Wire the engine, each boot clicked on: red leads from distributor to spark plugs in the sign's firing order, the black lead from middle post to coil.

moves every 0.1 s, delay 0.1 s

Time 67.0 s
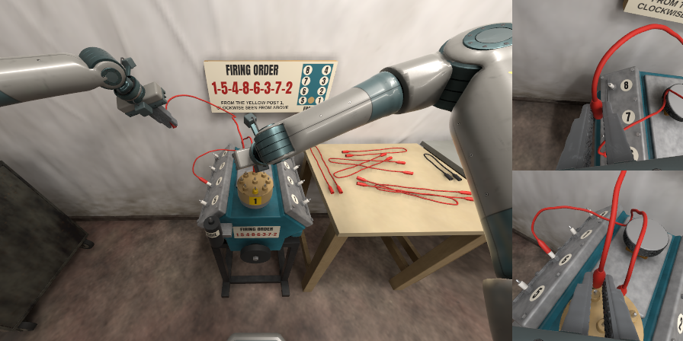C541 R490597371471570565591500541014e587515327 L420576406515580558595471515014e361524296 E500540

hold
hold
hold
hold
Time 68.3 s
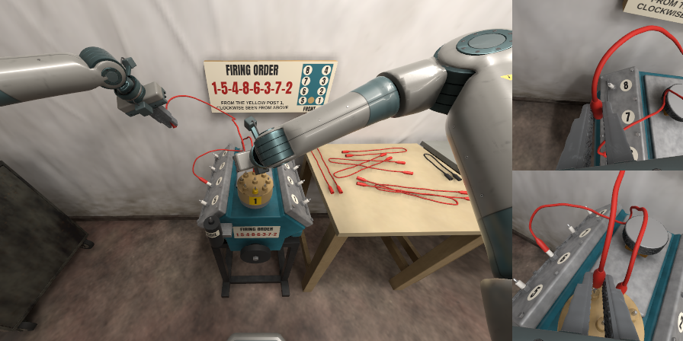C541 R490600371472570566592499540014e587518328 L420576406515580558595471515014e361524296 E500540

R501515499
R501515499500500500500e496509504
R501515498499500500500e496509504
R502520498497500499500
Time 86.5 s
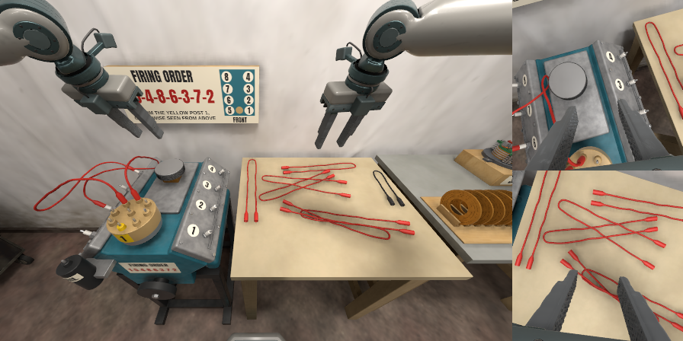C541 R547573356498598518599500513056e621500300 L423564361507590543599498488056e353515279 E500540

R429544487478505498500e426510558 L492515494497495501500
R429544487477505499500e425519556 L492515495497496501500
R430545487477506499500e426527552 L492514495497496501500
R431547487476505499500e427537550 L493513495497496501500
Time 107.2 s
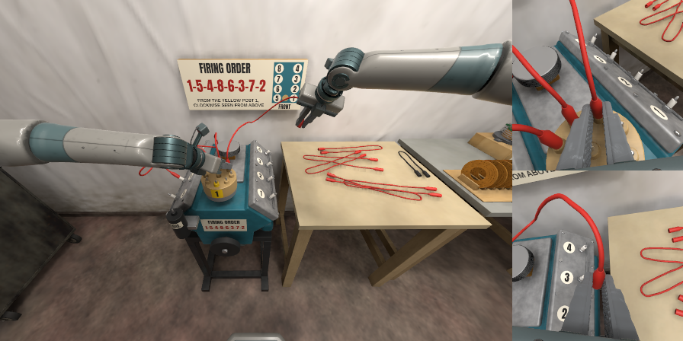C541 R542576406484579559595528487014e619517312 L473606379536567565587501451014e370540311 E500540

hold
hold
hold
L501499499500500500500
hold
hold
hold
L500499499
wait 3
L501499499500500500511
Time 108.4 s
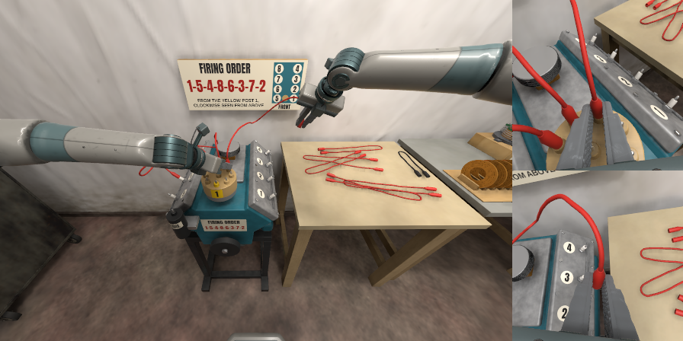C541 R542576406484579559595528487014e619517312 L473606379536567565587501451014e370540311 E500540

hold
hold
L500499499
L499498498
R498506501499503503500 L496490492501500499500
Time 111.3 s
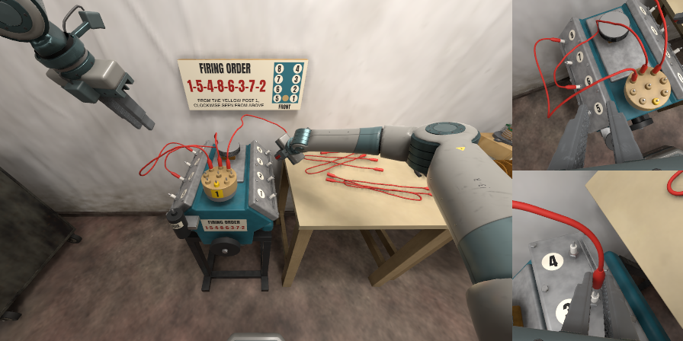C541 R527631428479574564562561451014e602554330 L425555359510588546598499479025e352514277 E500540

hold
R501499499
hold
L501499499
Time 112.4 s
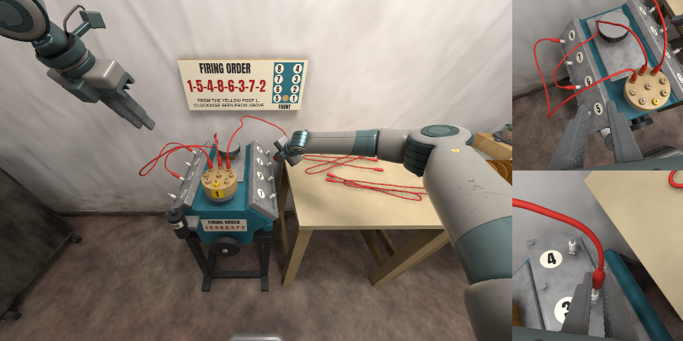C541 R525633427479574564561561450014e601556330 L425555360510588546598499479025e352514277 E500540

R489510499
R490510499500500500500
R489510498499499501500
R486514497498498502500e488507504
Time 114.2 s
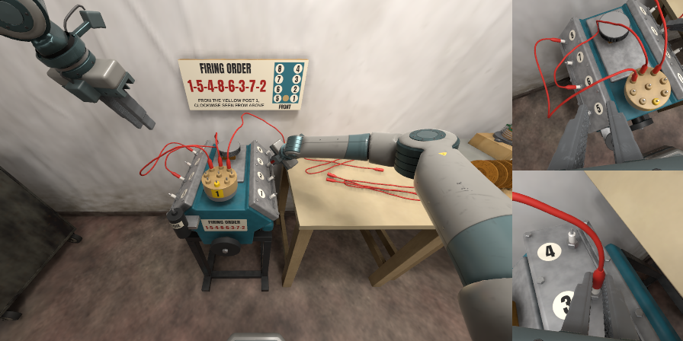C541 R522637427479573565561562450014e598559332 L425555360510588546598499479025e352514277 E500540

R500499499
R501499499
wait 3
R501499499500500500511
hold
hold
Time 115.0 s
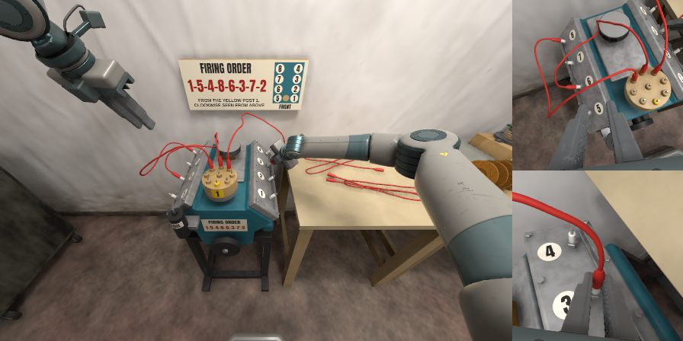C541 R522637427479573565561562450025e598559332 L425555359510588546598499479025e353514277 E500540

hold
R501496497
R504488490
R507476482
R510460473e524476490 Le501500502
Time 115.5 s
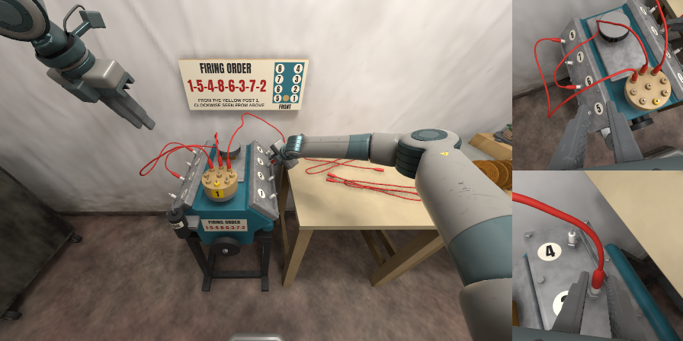C541 R522636426479573565561562450025e599559331 L425555359510588546598499479025e353514277 E500540

R512447467e529466486
R512434465e529459484
R513426465e527453482
R515421466499497498500e526449479
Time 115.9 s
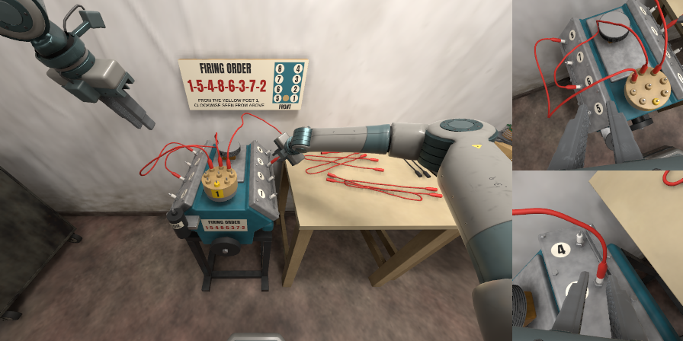C541 R525619417479573565561562450025e609546326 L425555359510588546598499479025e352514277 E500540

R518420464497494496500e527447475
R525425459495488492500e529448470
R533431453493482489500e532451465
R542440448492477484500
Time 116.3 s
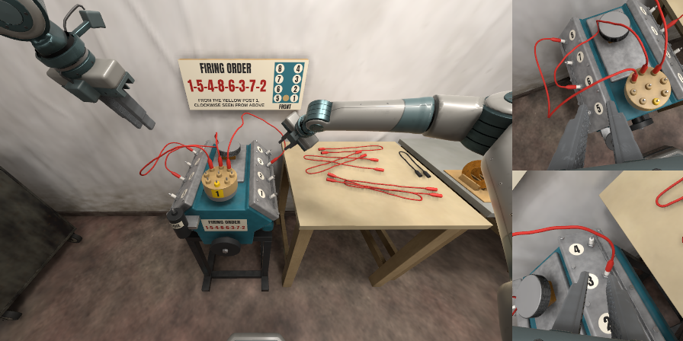C541 R531595406478576562567558453025e619530317 L425555360510588546598499479025e353514277 E500540

R548446444492473481531 L501499499500500500531
R552451441493471479500 L501499499
R554453441495470478500
R555454441497469477500
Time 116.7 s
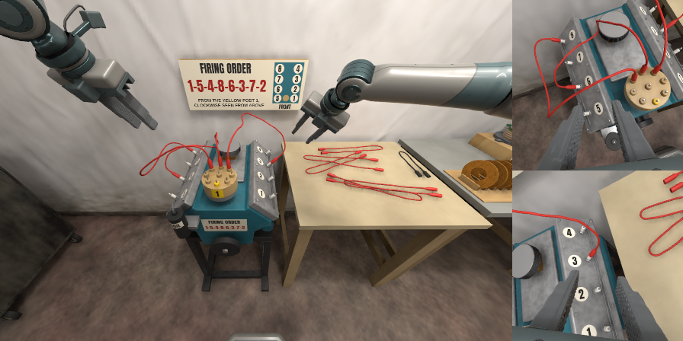C541 R546579389479584550587539471056e631520304 L425555360511588546598499479056e352514277 E500540

R555454442499470476500e532483455
R554456444502471477500e531487454
R551458447503473479500e529490454
R545463455504477482500
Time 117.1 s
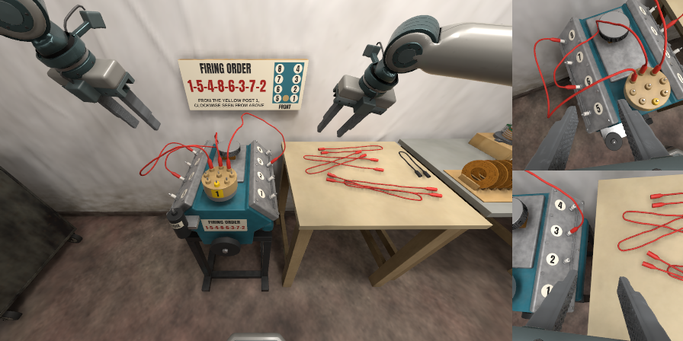C541 R562565372485588545599516501056e641516289 L425555360511588546598499479056e352514277 E500540

R537470464504481486500
R524480477503488490500
hold
hold
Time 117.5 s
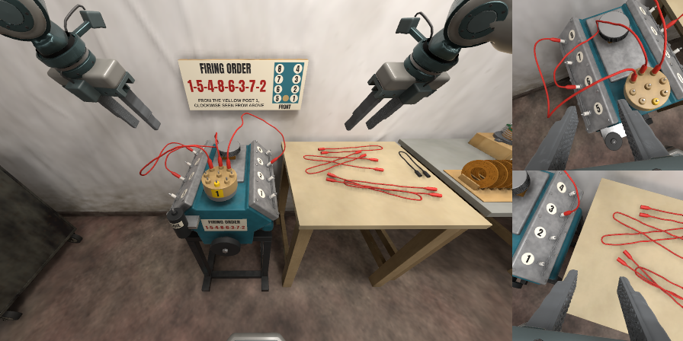C541 R572556362489588546598502519056e646516281 L425555360511588546598499479056e352514277 E500540

hold
R500499498
hold
hold
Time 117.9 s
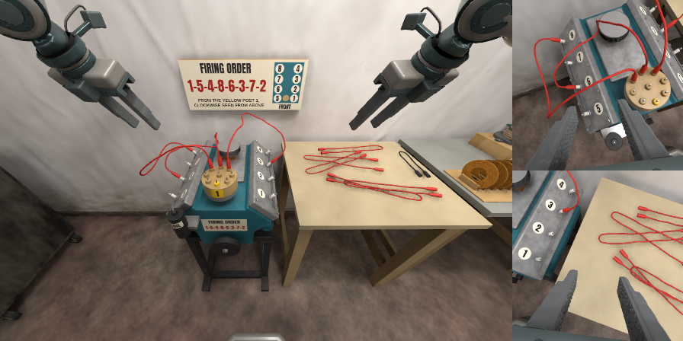C541 R574556361490588546598500521056e647516280 L425555360510588546598499479056e352514277 E500540

hold
L499499498
hold
hold
hold
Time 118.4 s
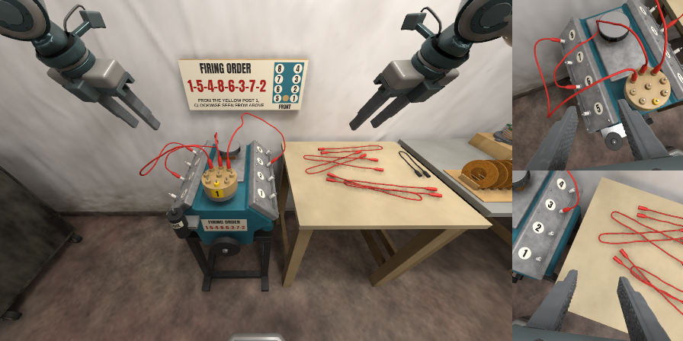C541 R574556361490588546598500521056e646516280 L425555360510588546598499479056e352514277 E500540

hold
B502500497
B506499488
B511497475
B517494463
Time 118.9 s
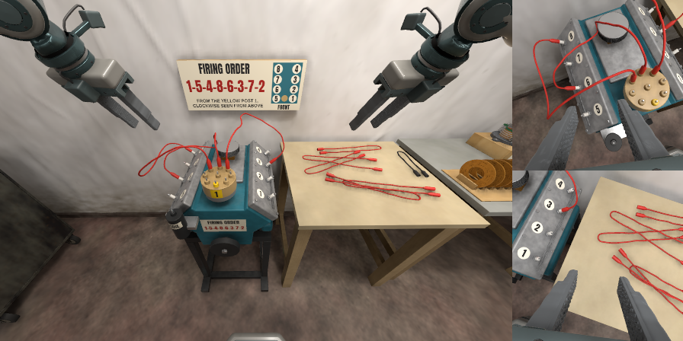C541 R574555361490588546598500521056e648516280 L425555360511588547598499479056e354514280 E500540

B523492452
B528491441
B531490433
B533489427
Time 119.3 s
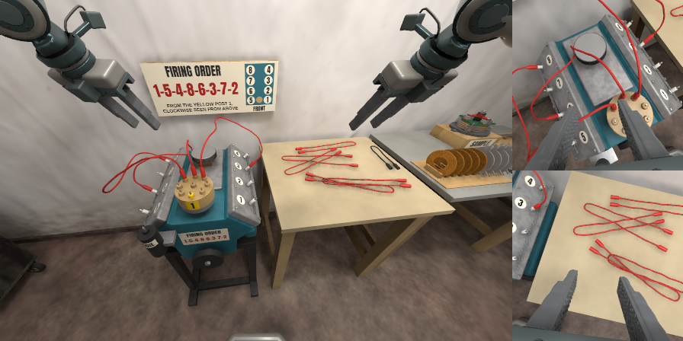C541 R574556361490588546598500521056e649516278 L425555360511588546598499479056e355514283 E500540

B535487423
B536487420
B536487420
B535488422
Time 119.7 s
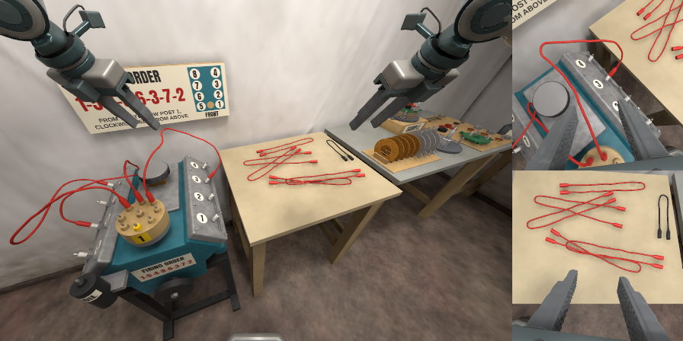C541 R574556361490588546598500521056e649516278 L425555360511588546598499479056e355514283 E500540

B534488427
B531489433
B527491441
B522493451
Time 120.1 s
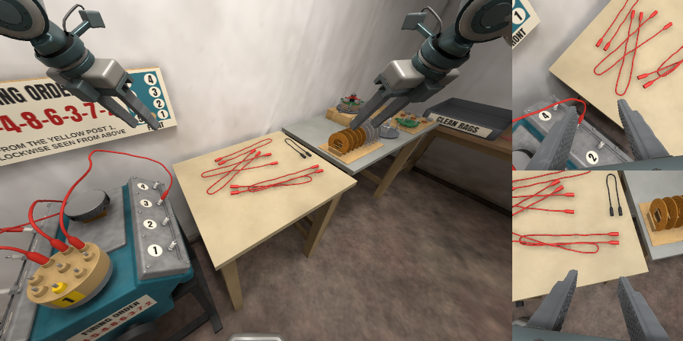C541 R574556361490588546598500521056e648516278 L425555359510588546598499479056e354514281 E500540

B517495462
B511496474
B506498487
hold
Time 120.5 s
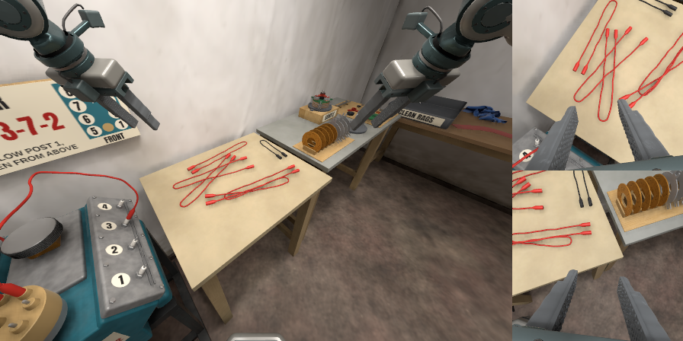C541 R574556361490588546598500521056e646516279 L425555359510588546598500479056e352514277 E500540

hold
hold
hold
hold
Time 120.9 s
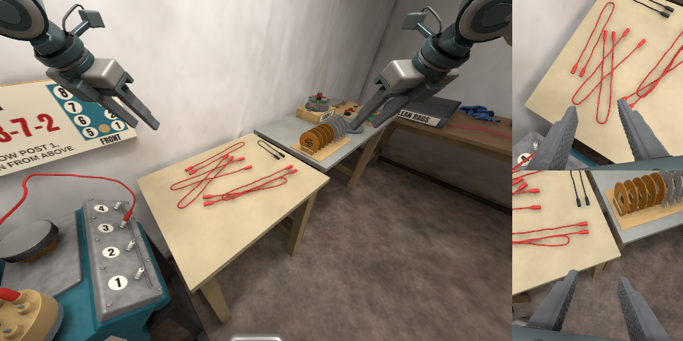C541 R574555361490588546598500521056e647516280 L425555360510588546598499479056e352514277 E500540

hold
hold
hold
R483506499496506499500 L495502499498504500500
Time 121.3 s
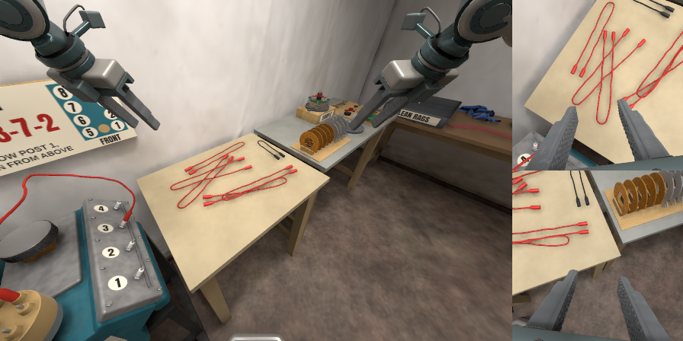C541 R574556361490588546598500521056e646516280 L425555360510588546598499479056e352514277 E500540

R466513499492512499500 L491504499496507501500
R447521499487518498500 L485508500493511502500
R437525499484522499500e437468556 L481510500491514503500
R430527499483524499500e428471558 L477512500490516504500
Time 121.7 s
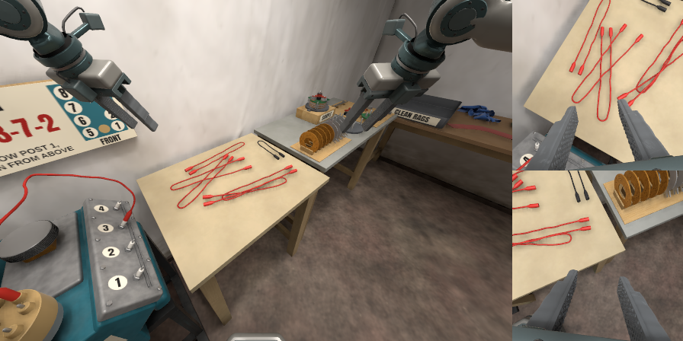C541 R563560361496592539600500509056e634509292 L422556360513590541596500472056e351516277 E500540

R426529498482526501500e422477558 L475512499489518504500
R424529497482526502500e420486556 L474512498489520505500
R422529497482527504500e421495552 L473513499489521506500
R421530497482526505500e424504548 L472513499489522507500
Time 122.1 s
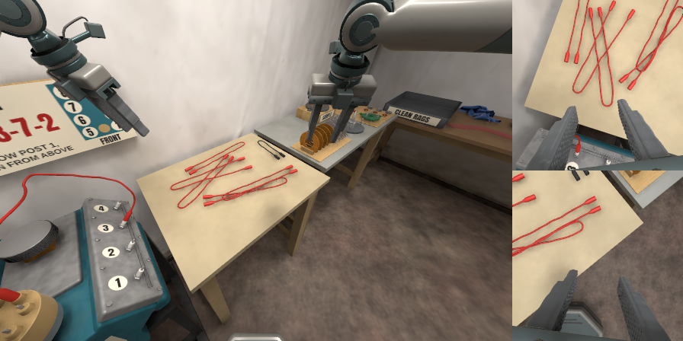C541 R544568361504597523599500485056e617503305 L415560360515594529590499456056e351518278 E500540

R420530497482527507500e427512544 L471513500489521508500
R419529497483526508500e432518539 L470513500489521509500
R419528498484527510500e436523535 L470513500490521510500
R418528498484527511500e441527531 L470513500490522510500
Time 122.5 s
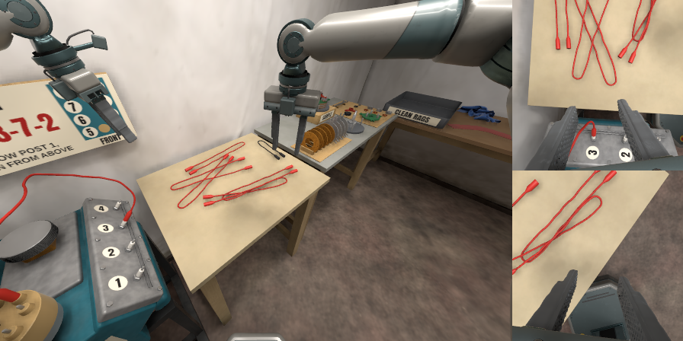C541 R516578360501600500589499454056e589506322 L405565360512598513576499435056e353520282 E500540

R418528499485527512500e445531528 L470512500491522511500
R417528500486527513500e449533525 L470512501492522511500
R417527501487526514500e453535522 L469512501492521512500
R417528502488526516500e458537519 L468512502493521513500
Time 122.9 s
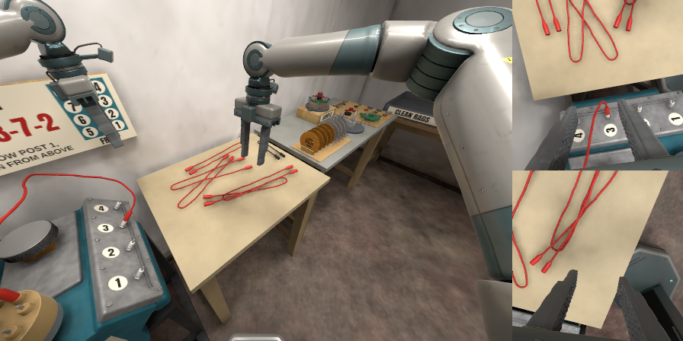C541 R490587360487598485572499430056e572515330 L395569361503600501558499419056e355520286 E500540

R418530502489526517500 L468511502494521513500
R422536502489525519500 L470511502495521513500
R428543502490523520500 L472510502496519512500
R440554502490519521500e491563515 L475509502496517511500
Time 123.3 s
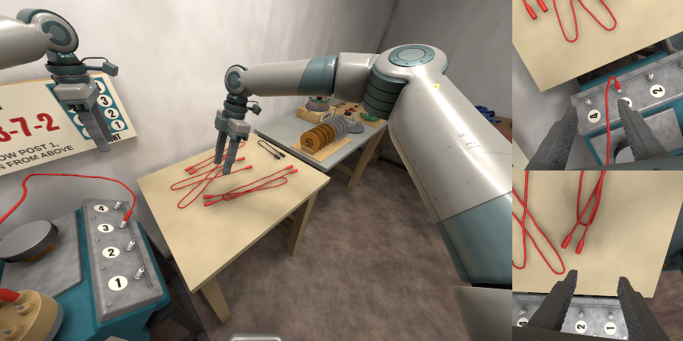C541 R465597361465591479550499414056e562528335 L385573362489599495538500408056e357521289 E500540

R454561502491514522500e501571513 L477507503497515510500
R470562501492510521500 L481506503498513509500
R483558500494506518500 L483505502499512508500
R493549499496503515500 L486504501499510507500
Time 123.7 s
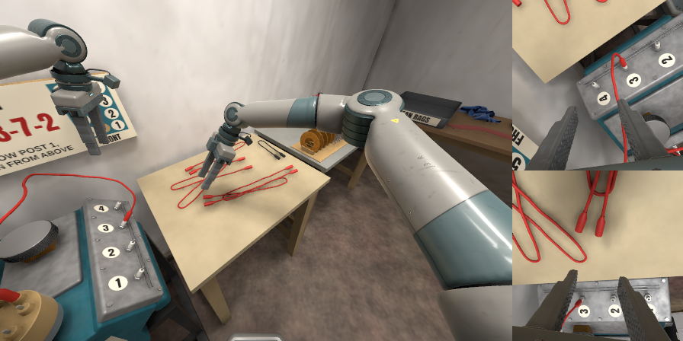C541 R450616362444579477537499407056e563549338 L378576363478597495523500403056e357521289 E500540

R497539499497501511500 L488503500499509505500
R500525499 L492502500
L496501500500503502500
R501504499500500502500
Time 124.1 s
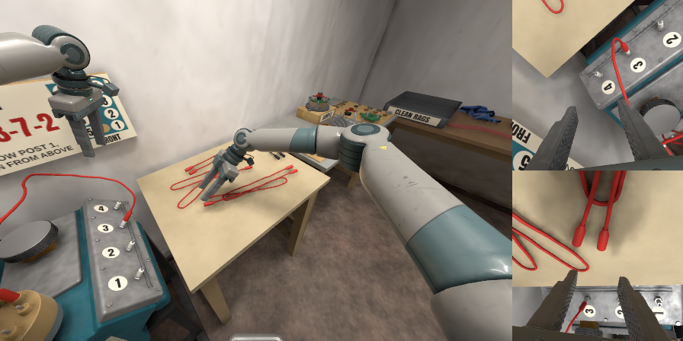C541 R448627362435572475535499406056e565560338 L374577363473596496514500401056e357522289 E500540

R501501499 L500499499
hold
hold
hold
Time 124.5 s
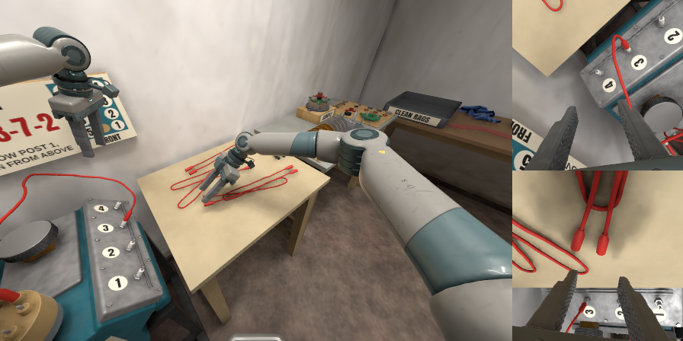C541 R448629362434571475535500406056e566562338 L374578363472596496513500401056e357522289 E500540

hold
L502498499
R502498498
L503498499
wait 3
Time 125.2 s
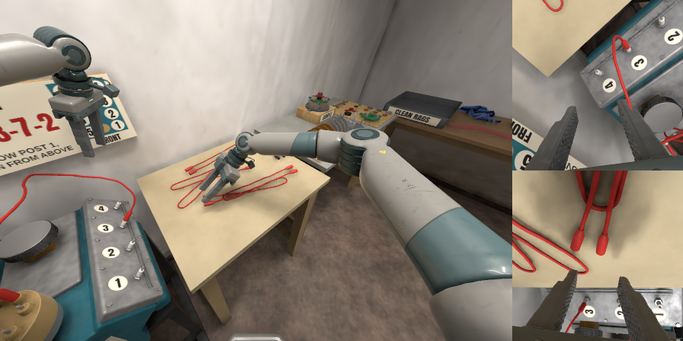C541 R448629361434571475535500406056e566562338 L374578364472596496513500401056e357522289 E500540

R502510500501501498469
R504520500502501497500
R505529500e493510500
R504530499e493515499 Le503497502
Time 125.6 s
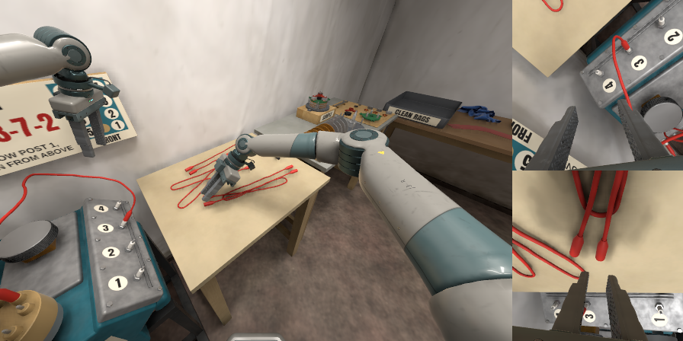C541 R449632362435572476535500406025e566563338 L374578364472596496513500401056e357522289 E500540

R503527499
R502521499
R502515499
R501509499
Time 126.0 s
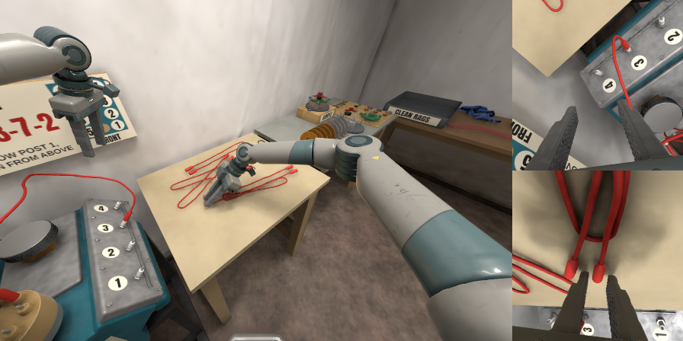C541 R450641362435573477534500406025e565568338 L374578363472596496514500401056e357521289 E500540

hold
R501502499500500499475
R501500499
hold
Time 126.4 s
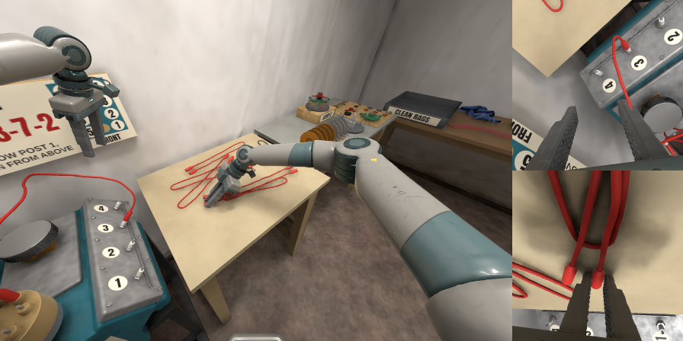C541 R450642362436573476535500406014e564568338 L374577364472596496513500401056e357521289 E500540

hold
R501498500
R501485499
R503470497501500500500
R507450492502500498500
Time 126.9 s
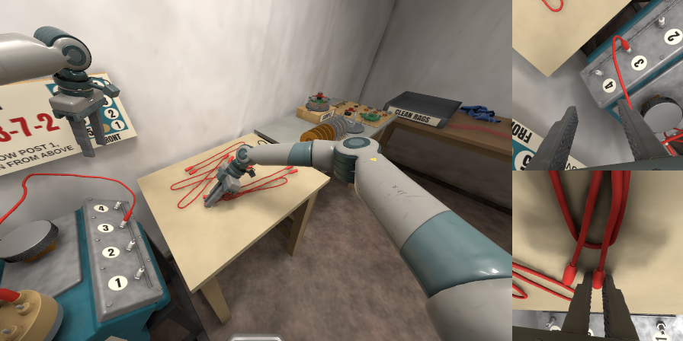C541 R450641362436573476534500406014e565566338 L374578364472596496513500401056e357521289 E500540

R512439485502500495500e512446501 Le502500503
R520436474502500493500e518435498
R529441463502499492500e524432494 L503499499
R537452452502499492500 L517504500500500502500
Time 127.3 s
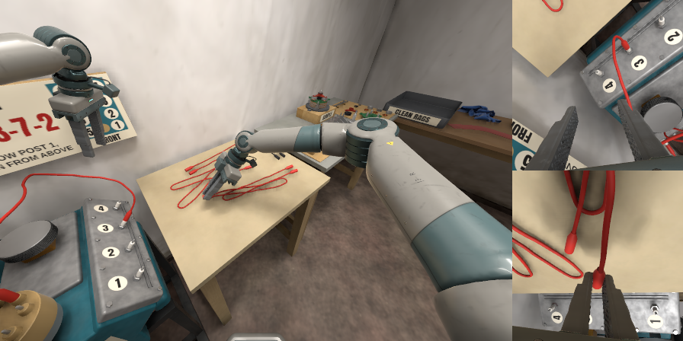C541 R453623357440577479534501406014e571547338 L374578363472596496513500401056e357521289 E500540

R544463444502499493500 L535509502499500504500
R547472438502499494500 L555514505499500506500
R549479436501499495500 L569518506499500508500
R548483437501499496500e537458479 L578521507499500508500e547494547
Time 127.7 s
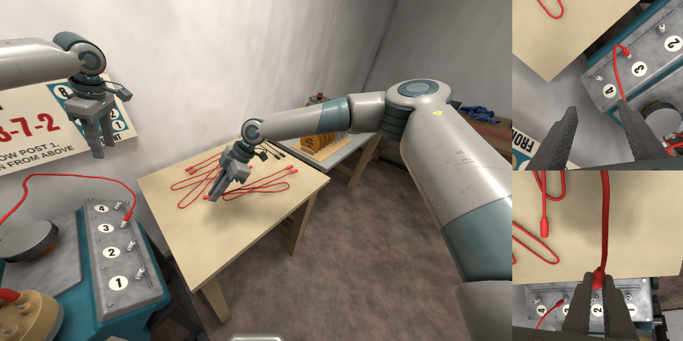C541 R466612341445582481534501406014e584529333 L385581365468595495514500401056e363520297 E500540

R544485441500500496500e533461478 L581523507499500509500e555494550
R538487448500500497500e527466480 L583523507499500509500e562495551
R531489457500500497500 L583523507499500509500e568499552
R521493471 L584523507499501509500e573503550
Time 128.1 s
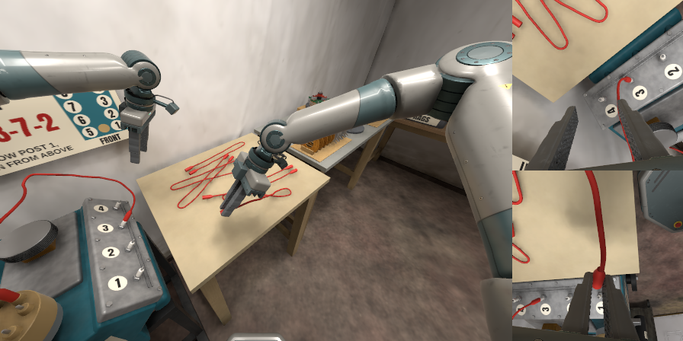C541 R478607325448584482534501406014e591519327 L406587367460591494514500401056e375518308 E500540

L583525507499501509500e581500546
R505499493 L580531506499500510500e587502542
L574539506499500511500e591511540
L562551504498500513500e585526536
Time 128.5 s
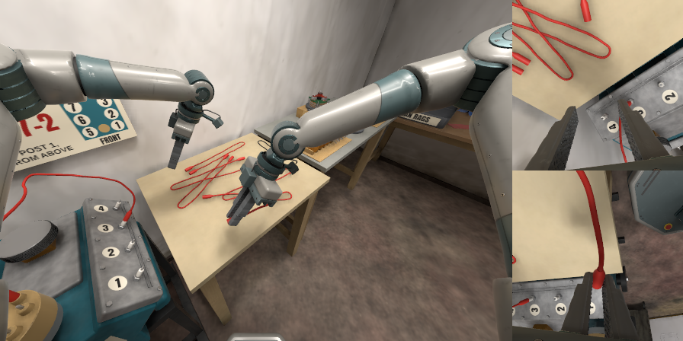C541 R483606318450584482535500406014e594514324 L434596370449586493513500401056e406518326 E500540

L547561503498500514500e577540532
R500499499 L530565501498500514500
L516563500499501513500
L507554499499501510500
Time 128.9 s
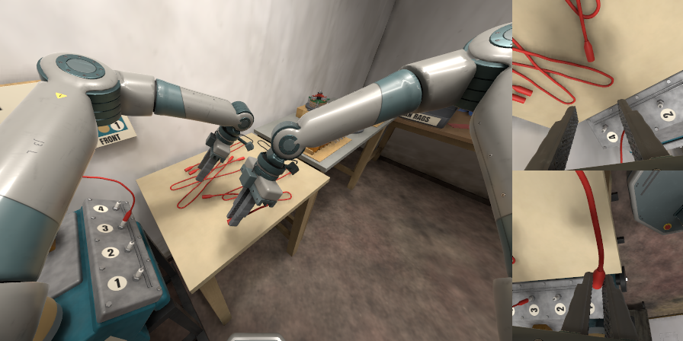C541 R483606318450584482535500406014e593514324 L448615371437577490514499401056e427531335 E500540

L501543498500501508500
L500527499
L499514499
hold
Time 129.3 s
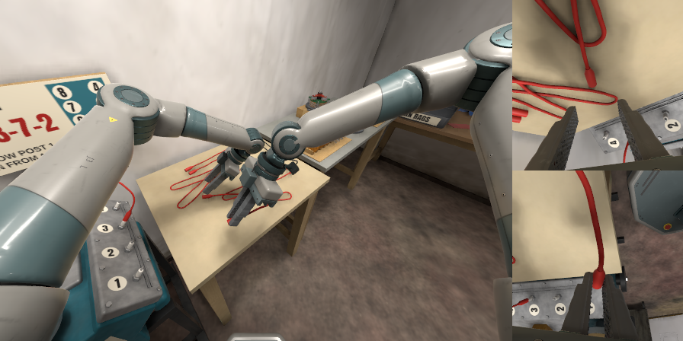C541 R483606318450584482535500406014e594514324 L449627371430571490513500401056e433539337 E500540

L500501499500500500500
hold
hold
hold
hold
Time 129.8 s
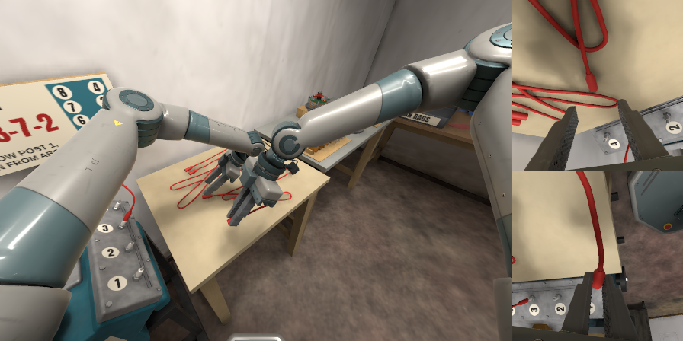C541 R483606318450584482535500406014e594514324 L449629371430571491513500401056e434540337 E500540

L499499499
R499500499 L498499499
hold
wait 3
L496510499500498499469
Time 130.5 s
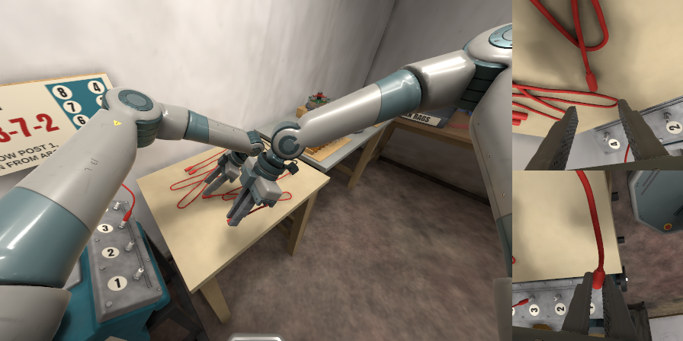C541 R482606318450584482535500406014e594514324 L449629371430571491513500401056e433540337 E500540

L493521500501497498500e498515502
L491529500e497519502
R499499499 L492530500501498498500e498520502
L494526499e500518502
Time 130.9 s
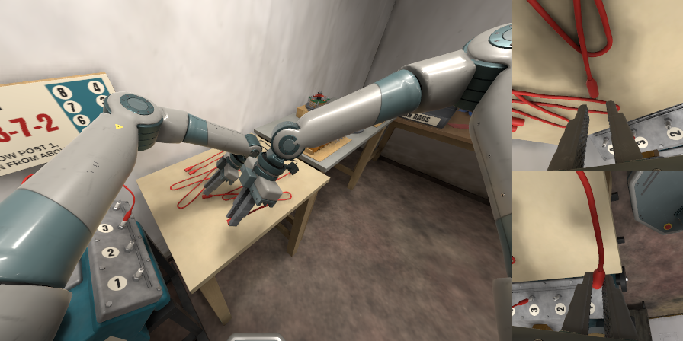C541 R482606318450584482535500406014e594514324 L447635372431572489516500401025e432544337 E500540

L497521499
L499514499
L500510499
L500505499500500500500
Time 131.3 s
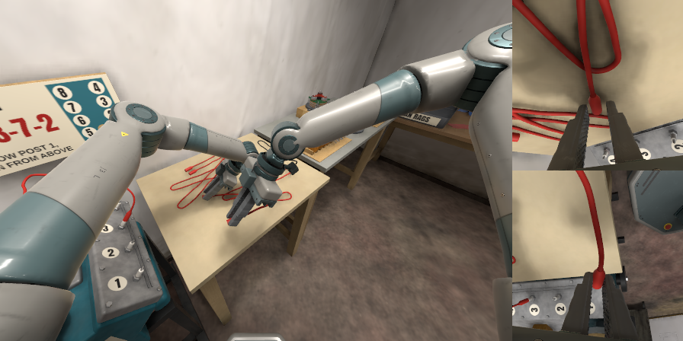C541 R482606318450584482535500406014e593514324 L446642372432572489516500401025e432548338 E500540

L500501499500500500475
hold
hold
hold
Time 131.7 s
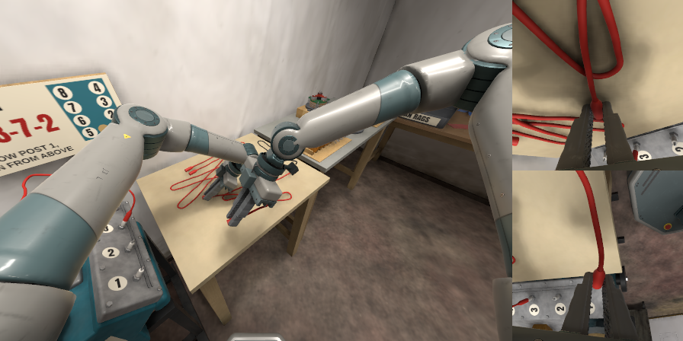C541 R482606318450584482535500406014e593514324 L446642372432572489516500401014e432549338 E500540

R501497500501499499500 L499498499
R508487503503493494500 L500484499501499497500
R517472507505486489500 L501467498502497492500
R528455512509478483500 L503447498504494482500
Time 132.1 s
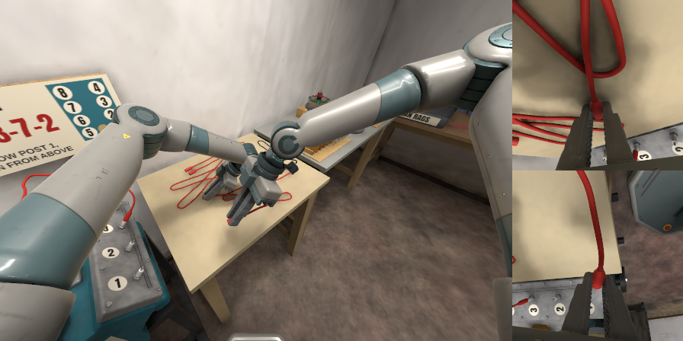C541 R483605319452586481538501407014e593513323 L446641371433573489517500401014e430546337 E500540

R536442515513471478500 L505435496506490472500e436449481
R542434519516467476500 L508429496509487464500
R545430522519465475500 L509428496511485459500
R548431527522464477500e488454473 L510427496513483458500
